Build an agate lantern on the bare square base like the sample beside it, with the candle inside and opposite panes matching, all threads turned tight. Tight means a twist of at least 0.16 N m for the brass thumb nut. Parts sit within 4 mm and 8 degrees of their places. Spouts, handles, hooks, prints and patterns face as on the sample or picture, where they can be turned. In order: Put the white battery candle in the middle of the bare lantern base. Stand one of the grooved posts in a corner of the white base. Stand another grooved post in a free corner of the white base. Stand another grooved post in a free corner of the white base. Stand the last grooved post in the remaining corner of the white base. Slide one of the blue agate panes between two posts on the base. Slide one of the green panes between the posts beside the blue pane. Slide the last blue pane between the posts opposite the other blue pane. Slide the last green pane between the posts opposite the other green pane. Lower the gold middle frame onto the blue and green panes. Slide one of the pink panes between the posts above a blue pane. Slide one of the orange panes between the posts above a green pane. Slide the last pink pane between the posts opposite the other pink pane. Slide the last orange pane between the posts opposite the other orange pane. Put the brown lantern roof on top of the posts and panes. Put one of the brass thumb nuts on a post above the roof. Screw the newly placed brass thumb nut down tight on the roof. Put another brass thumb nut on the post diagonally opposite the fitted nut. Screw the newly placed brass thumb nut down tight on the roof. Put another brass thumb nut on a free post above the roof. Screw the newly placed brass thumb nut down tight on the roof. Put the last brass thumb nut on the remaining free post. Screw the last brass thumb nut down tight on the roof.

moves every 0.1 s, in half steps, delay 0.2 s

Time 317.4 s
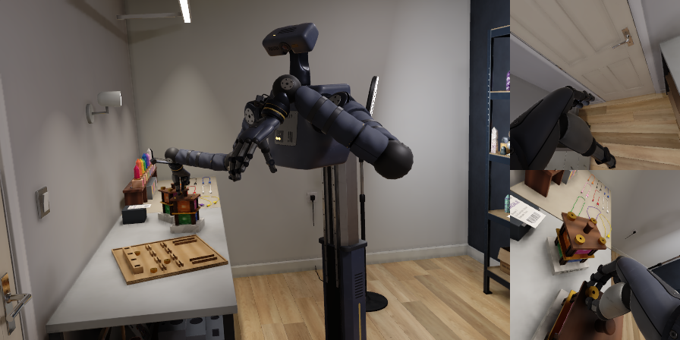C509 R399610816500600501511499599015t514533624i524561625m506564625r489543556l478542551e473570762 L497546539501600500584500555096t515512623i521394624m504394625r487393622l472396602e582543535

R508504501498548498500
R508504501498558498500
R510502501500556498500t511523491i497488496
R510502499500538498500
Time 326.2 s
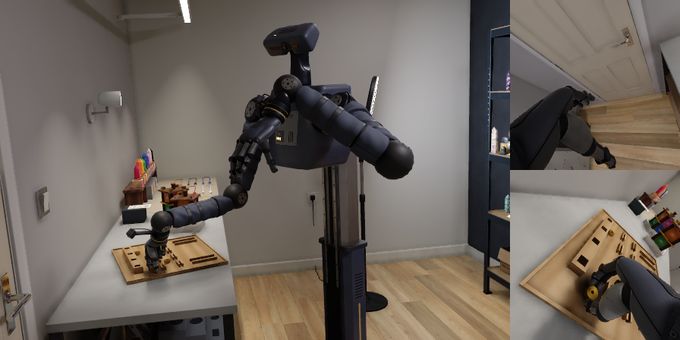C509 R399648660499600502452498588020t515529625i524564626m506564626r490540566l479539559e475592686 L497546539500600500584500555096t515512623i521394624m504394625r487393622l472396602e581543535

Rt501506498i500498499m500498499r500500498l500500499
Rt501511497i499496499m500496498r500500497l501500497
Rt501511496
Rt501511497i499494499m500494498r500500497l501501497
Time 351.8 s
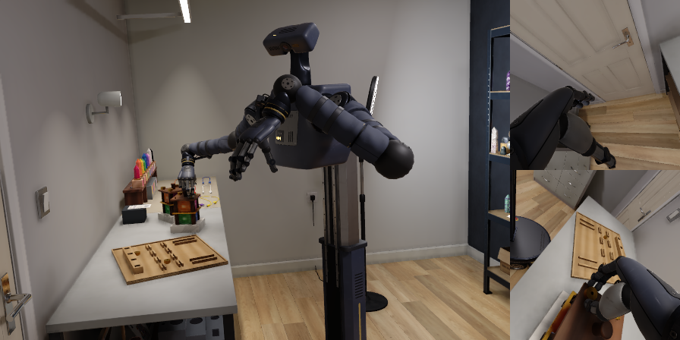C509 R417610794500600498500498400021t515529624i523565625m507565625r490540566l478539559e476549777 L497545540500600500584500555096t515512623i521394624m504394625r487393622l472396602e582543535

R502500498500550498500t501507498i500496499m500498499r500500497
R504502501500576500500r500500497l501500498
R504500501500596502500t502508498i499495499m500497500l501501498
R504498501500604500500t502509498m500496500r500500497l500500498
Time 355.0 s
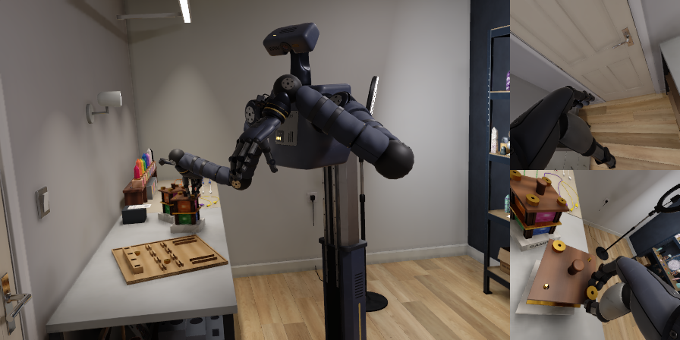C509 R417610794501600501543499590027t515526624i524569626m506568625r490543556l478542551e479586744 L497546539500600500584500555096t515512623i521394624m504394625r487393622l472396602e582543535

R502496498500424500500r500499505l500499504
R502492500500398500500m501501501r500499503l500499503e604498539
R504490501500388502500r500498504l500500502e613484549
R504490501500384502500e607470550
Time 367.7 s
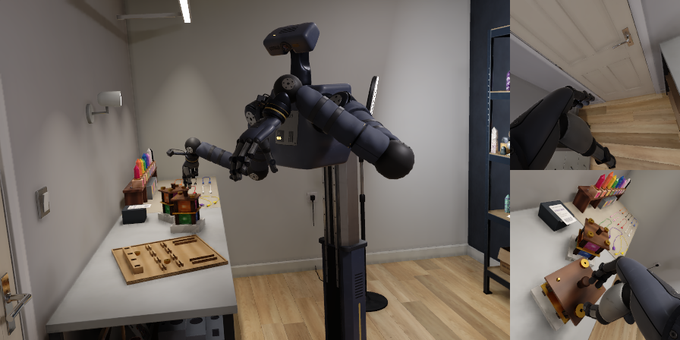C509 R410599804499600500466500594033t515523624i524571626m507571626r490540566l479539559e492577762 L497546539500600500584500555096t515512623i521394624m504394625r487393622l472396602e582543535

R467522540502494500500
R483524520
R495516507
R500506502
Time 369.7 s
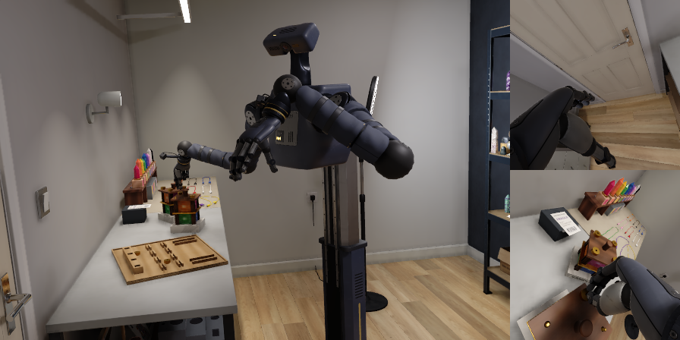C509 R400604816500600500460500592000t516544622i523554624m506554623r490540563l479539557e484572764 L497546539500600500584500555096t515512623i521394624m504394625r487393622l472396602e582543535

R500512500t500498501i500501500m500501501r500501501l500500501
R500516500t501506498i499497499m500497499r500500497l500500498
R500514500t500497501i500500501m500501501r500500501l500500501
R500514500m500502501
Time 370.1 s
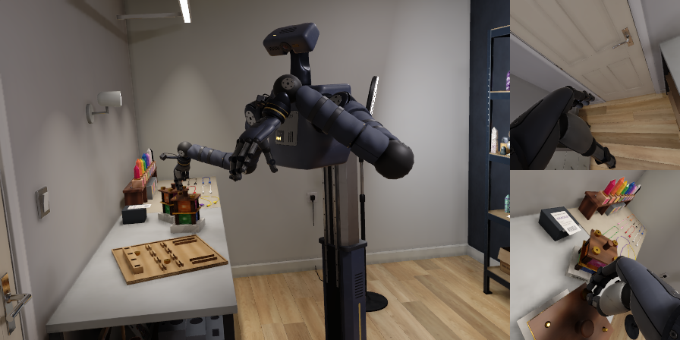C509 R400606816500600500460500592001t515540623i523556625m506555625r490540564l479539558e484573764 L497546539500600500584500555096t515512623i521394624m504394625r487393622l472396602e582543535

R500514498i501502501
R502518498
R504522499
R502526498
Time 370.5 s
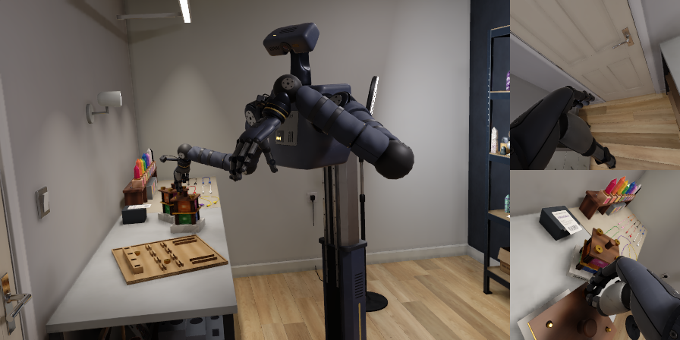C509 R400607816499600501460499592004t515537624i523556625m506556625r490540566l479539559e484574763 L497546539500600500584500555096t515512623i521394624m504394625r487393622l472396602e582543535

R502530496i501502501
hold
hold
R504530499m500501501
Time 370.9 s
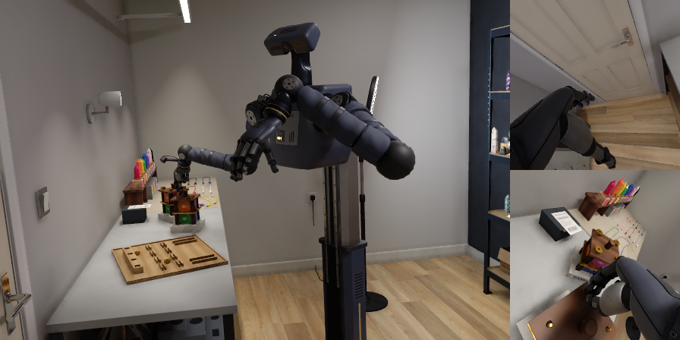C509 R400608816498600502460497592004t515537624i524556625m506556625r490540566l479539559e485574763 L498546539500600500584500555096t515512623i521394624m504394625r487393622l472396602e582543535

hold
Ri500503501
R504528499m501501501
R502518500
R502508500m501501501
R502496502
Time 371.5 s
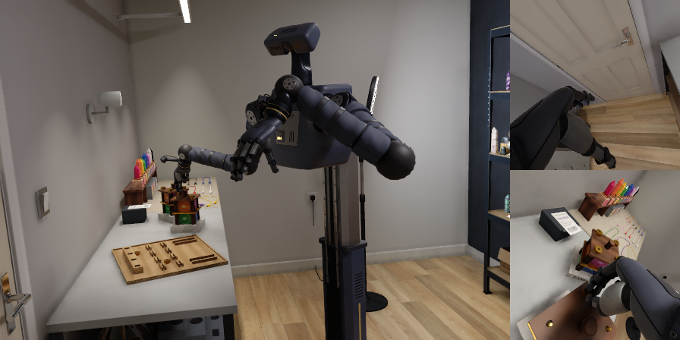C509 R400608816498600502460498592005t515537624i524557625m507557625r490540566l479539559e485574763 L498546539500600500584500555096t515512623i521394624m504394625r487393622l472396602e582543535

R502484502i501502501m500501501
R500482502
Ri500499500m499500500
Ri499498499
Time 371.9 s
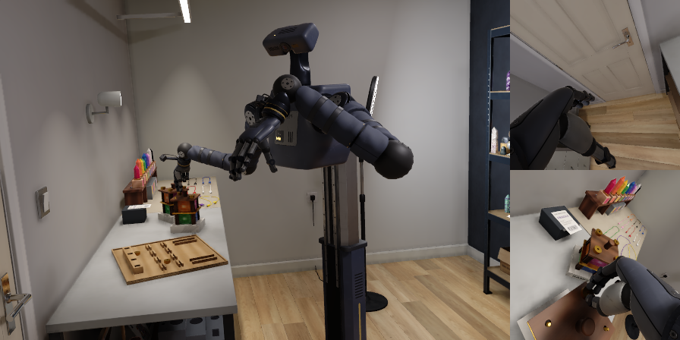C509 R400605816500600500460500592007t515537624i524559626m507558626r490540566l479539559e484573764 L497545540501600500584500555096t515512623i521394624m504394625r487393622l472396602e582543535

hold
R500498500t500496500i500503499m500503499
R499484496t500488500i500512500m500512499
R496470487t500486500i500514500m500514500e499490508
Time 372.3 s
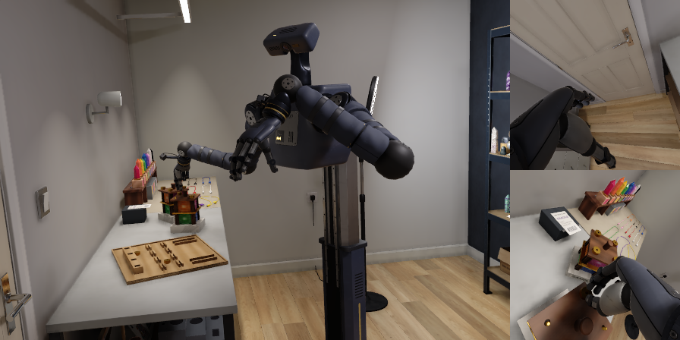C509 R400605816500600500460500592007t515536624i523558625m506558626r490540566l479539559e484573764 L497545539500600500584500555096t515512623i521394624m504394625r487393622l472396602e582543535

R489474460m500511500
R483490429
R475508410
R470522401t500499500
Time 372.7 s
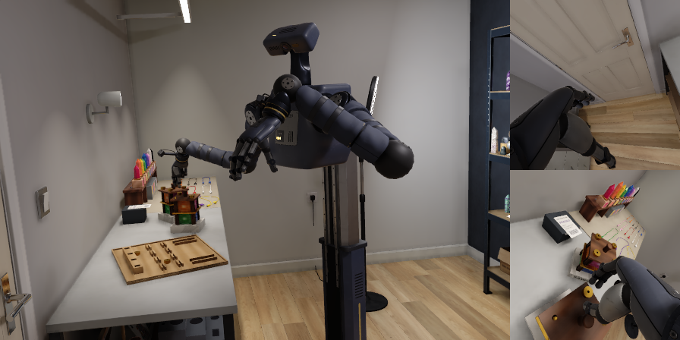C509 R398600807500600500461500592034t515523624i524571625m506571625r490540566l479539559e483573763 L497545540500600500584500555096t515512623i521394624m504394625r487393622l472396602e582543535

R470530399500502500500
R470534399
R470532399e478520467
R472532400e476518465
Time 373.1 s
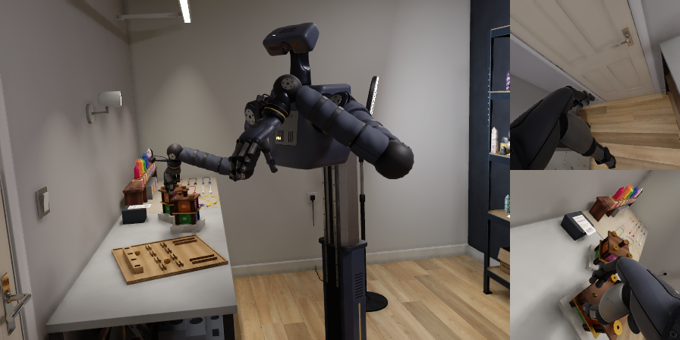C509 R392606785500600501461499592035t515522624i524571625m506572625r490540566l479539559e480579756 L497546539500600500584500555096t515512623i521394624m504394625r487393622l472396602e582543535

R472532400500502500500e473518458
R472532400
R472532400
R470532399498502500500
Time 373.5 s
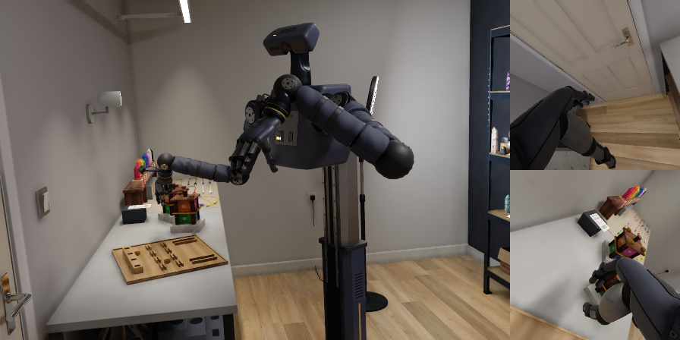C509 R385613763500600501462499593035t515522624i524571625m506572625r490540566l479539559e474583747 L497545539500600500584500555096t515512623i521394624m504394625r487393622l472396602e582543535

R470532399
R470532399
R472532400500500500500
R472534402500502500500
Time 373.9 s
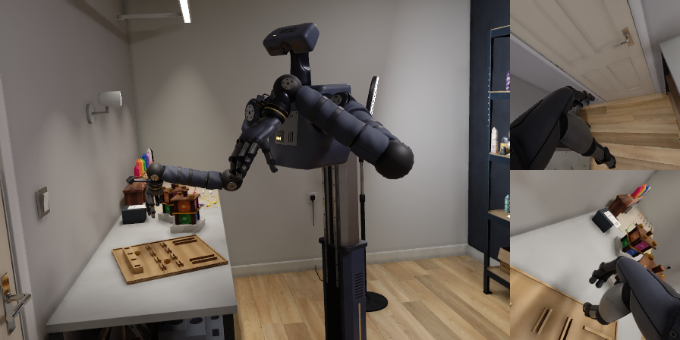C509 R379620741500600501463499593035t515522624i524571625m506572625r490540566l479539559e467586733 L497546539500600500584500555096t515512623i521394624m504394625r487393622l472396602e582543535

R474538404
R473544408
R479550425500500502500
R485552446
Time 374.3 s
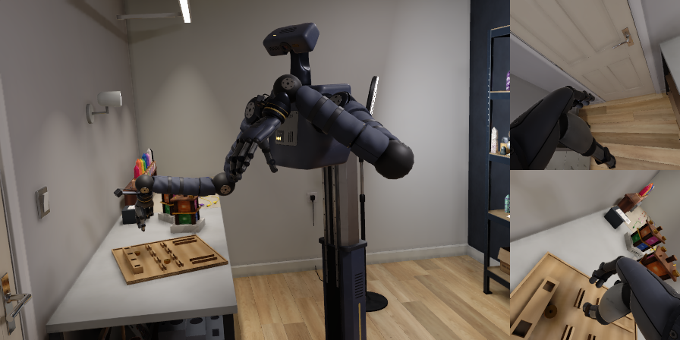C509 R373629719500600501464499593035t515522624i524571625m506572625r490540566l479539559e460586718 L497546539500600500584500555096t515512623i521394624m504394625r487393622l472396602e582543535

R492544471
R498532488500500500500
R500518498
hold
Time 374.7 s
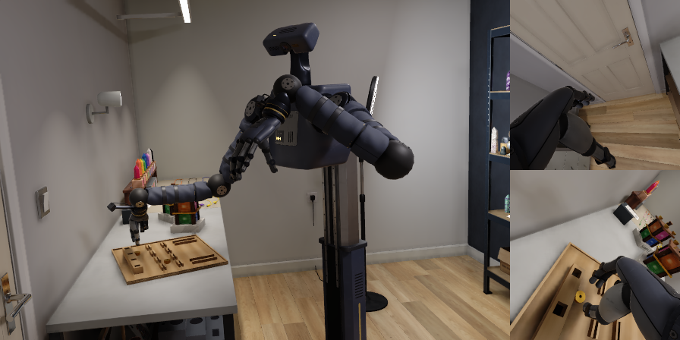C509 R371638711500600501464499593035t515522624i524571625m506572625r490540566l479539559e458586711 L497546539500600500584500555096t515512623i521394624m504394625r487393622l472396602e582543535

hold
hold
hold
R500512502500504500500
R500524502
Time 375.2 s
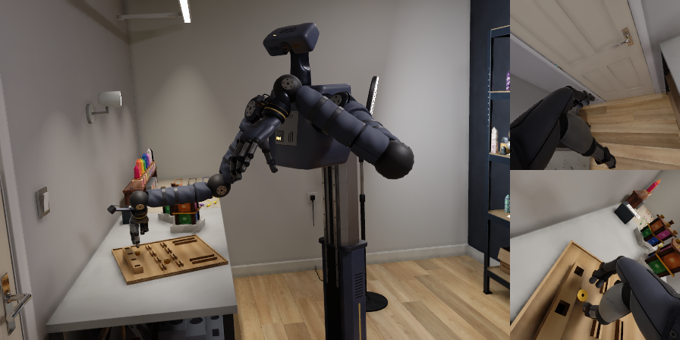C509 R371639711500600501464499593035t515522624i524571625m506572625r490540566l479539559e458586711 L497546539500600500584500555096t515512623i521394624m504394625r487393622l472396602e582543535

R500530500502504500500
R500532500
R500528498500500500500
R500522500
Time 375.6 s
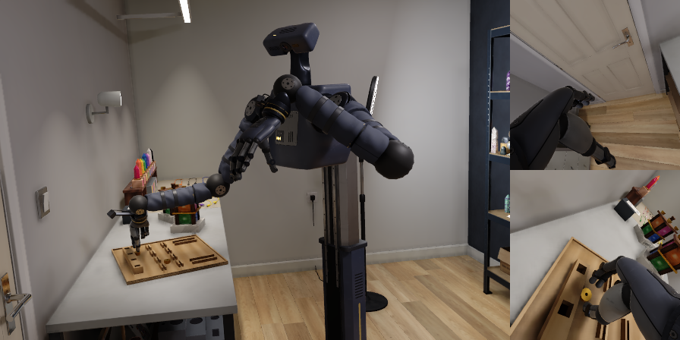C509 R371645712500600502467498594035t515522624i524571625m506572625r490540566l479539559e457585709 L497546539500600500584500555096t515512623i521394624m504394625r487393622l472396602e582543535

hold
R500502500
hold
hold
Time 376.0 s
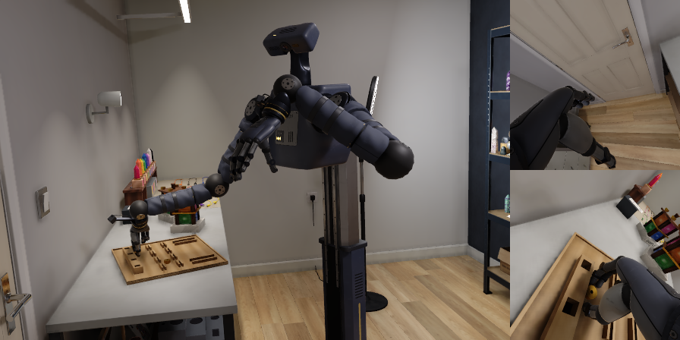C509 R371648712499600502467498594035t515522624i524571625m506572625r490540566l479539559e456585708 L497546539500600500584500555096t515512623i521394624m504394625r487393622l472396602e582543535

Rt500504500i500497500m500496500
Rt500511500i500489500m500488500
Rt500504500i500499500m500499500
Rt500502500i500498500m500498500
Rt500500499i500499500m500499500
Rt500505499i500495499m500495499
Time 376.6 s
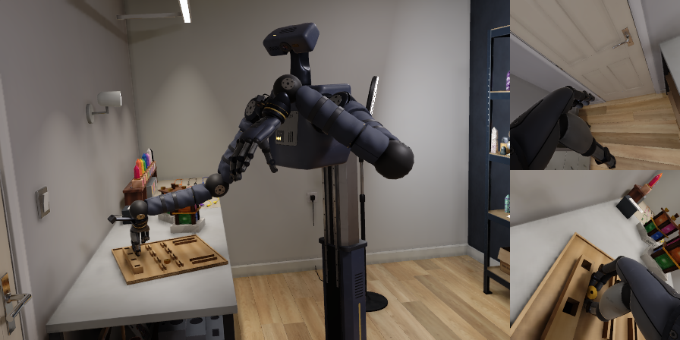C509 R371648712499600502467498594023t515528624i524566625m506566625r490540566l479539559e456585708 L497546539500600500584500555096t515512623i521394624m504394625r487393622l472396602e582543535

Rt501509498i499494499m500493498r500500497l500500498
Rt500499500i500499500m500499500r500500501l500500501
Rt501502500i500498500r499500500l501500500
Rt501506498i500496499m500498499r500501499l501500499
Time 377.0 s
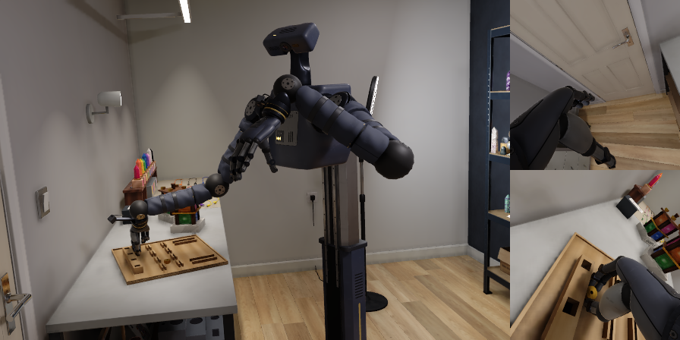C509 R371648712500600502467498594018t515530624i524564625m506562624r490540564l478539558e456585708 L497546539500600500584500555096t515512623i521394624m504394625r487393622l472396602e582543535

Rt501510497i499495498m500496498r500500497
Rr500500497l501500497
Rt501509498i499494499m500496499r500500497
Rr500500497l501500497
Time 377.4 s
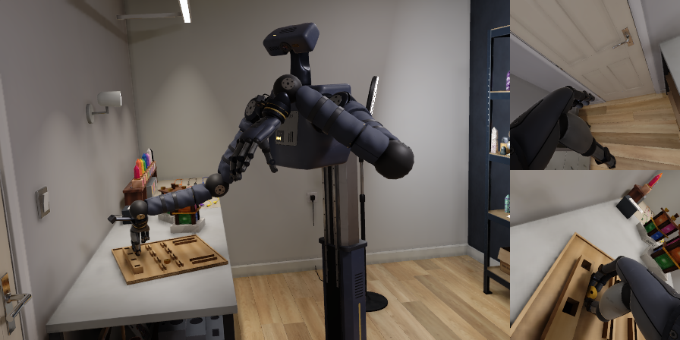C509 R371648712500600502467498594017t515531623i524564625m506562624r490540563l479539558e456585708 L497546539500600500584500555096t515512623i521394624m504394625r487393622l472396602e582543535

Ri499493499r500500497
Rr500500497l500500498
R500494500r500501497l500500498
R500484502
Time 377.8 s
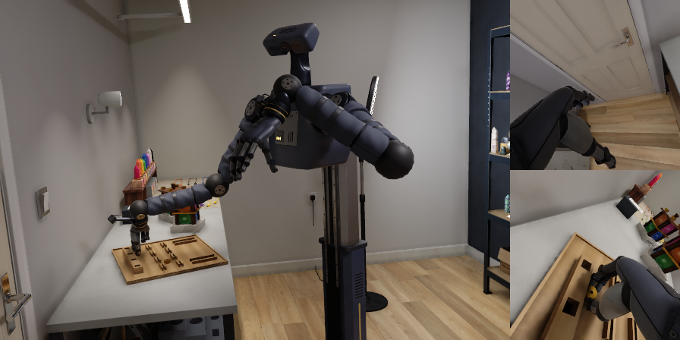C509 R371648712499600502467498594017t515531624i524564626m506562625r490540560l480539554e456585708 L497546539500600500584500555096t515512623i521394624m504394625r487393622l472396602e582543535

R502472502e504502517
R503464506500498500500r499501498l500501499e507502523
R509452525500490500500
R513444544500480500500
